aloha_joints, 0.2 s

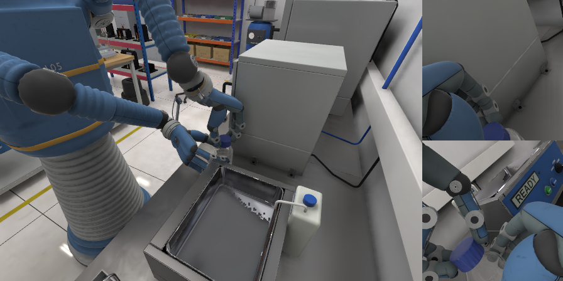R joints 74 -16 52 72 14 90 25, 733 219 75, 79 49 -36, 53 -85 0, 67, tips 27 27 198, 37 120 200, 7 120 199, -22 118 193. L joints 126 -16 7 89 127 45 -53, 739 223 156, 1 0 -100, -38 -92 -1, 40, tips 28 -40 198, 42 -105 200, 11 -107 199, -19 -69 90. Torso joints 391. Camera 1001 -314 590, -41 69 -60, 85 52 1
[2.191, -0.284, 0.125, 1.551, 2.219, 0.778, -0.919, 0.26, 0.028, -0.040, 0.198, 0.042, -0.105, 0.200, 0.011, -0.107, 0.199, -0.019, -0.069, 0.090, 1.291, -0.282, 0.913, 1.258, 0.241, 1.577, 0.432, 0.44, 0.027, 0.027, 0.198, 0.037, 0.120, 0.200, 0.007, 0.120, 0.199, -0.022, 0.118, 0.193, 0.391]

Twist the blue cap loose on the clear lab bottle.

[2.063, -0.250, 0.160, 1.267, 2.463, 1.165, -0.763, 0.17, 0.030, -0.065, 0.192, 0.040, -0.094, 0.196, 0.011, -0.095, 0.194, -0.019, -0.069, 0.090, 1.291, -0.281, 0.914, 1.260, 0.242, 1.580, 0.433, 0.34, 0.029, 0.053, 0.193, 0.037, 0.105, 0.197, 0.007, 0.112, 0.197, -0.022, 0.115, 0.193, 0.391]
